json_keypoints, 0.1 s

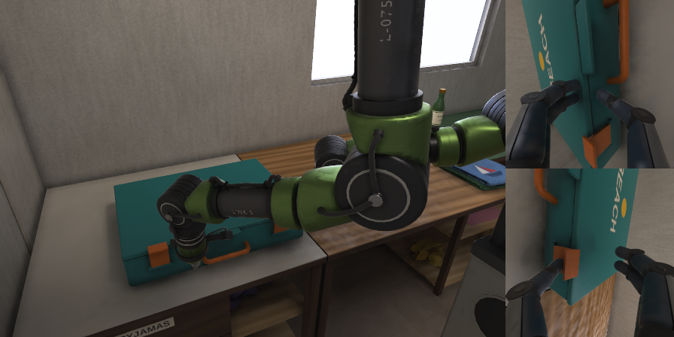R 403 114 128, 77 25 -58, 55 17 81, 73, tips 0 -45 145, 12 45 146, -12 44 147. L 404 340 93, 72 -25 -64, -61 21 -77, 23, tips 0 18 144, 12 -22 146, -12 -23 146. Base. Camera -229 485 620, 80 -38 -46, -43 -90 -1
{"right": {"points": [309.7, 83.7, 197.5, 376.9, 106.2, 90.2, 428.2, 122.0, 165.7], "thumb": [0.0, -45.4, 145.5], "index": [11.5, 44.7, 146.4], "middle": [-11.5, 44.0, 146.6]}, "left": {"points": [317.5, 369.5, 169.8, 391.3, 344.1, 76.1, 417.7, 335.0, 109.4], "thumb": [0.0, 18.1, 143.9], "index": [11.5, -22.4, 145.8], "middle": [-11.5, -22.5, 146.2]}, "base": [0.0, 0.0, 0.000]}

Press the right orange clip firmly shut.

{"right": {"points": [311.8, 83.1, 198.1, 378.9, 105.5, 90.5, 430.6, 121.5, 166.6], "thumb": [0.0, -45.1, 145.4], "index": [11.5, 44.6, 146.4], "middle": [-11.5, 44.6, 146.6]}, "left": {"points": [316.7, 368.4, 163.7, 388.2, 343.6, 67.3, 418.5, 333.3, 105.2], "thumb": [0.0, 23.7, 145.2], "index": [11.5, -22.9, 146.3], "middle": [-11.5, -23.4, 146.4]}}
